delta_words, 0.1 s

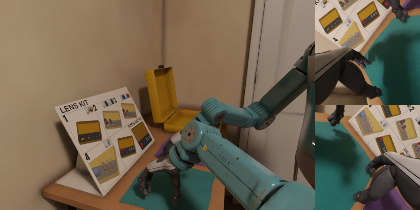R 85 369 638, 1 100 6, -98 0 21, 71, tips 15 4 124, 21 90 125, 4 90 125. L 10 369 456, -3 100 -4, 85 1 -53, 72, tips 15 -3 124, 21 -90 126, 4 -90 126. Base. Camera 407, 0 24 97, 100 0 0

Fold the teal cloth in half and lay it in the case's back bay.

R down 13 open 1t500500500i500500500m500500500 L down 13 near 1t500500500i500501500m500500500 B500500500
